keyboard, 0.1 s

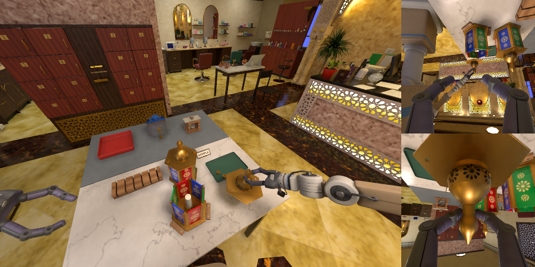R 226 551 369, -61 58 55, -67 0 -74, 17, tips 0 -16 146, 0 18 146. L -367 387 150, 79 57 21, -26 0 97, 49, tips 0 33 146, 0 -32 147. Base. Camera 766, 0 63 78, 100 0 0

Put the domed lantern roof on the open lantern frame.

R> a21 r17 s5 x15
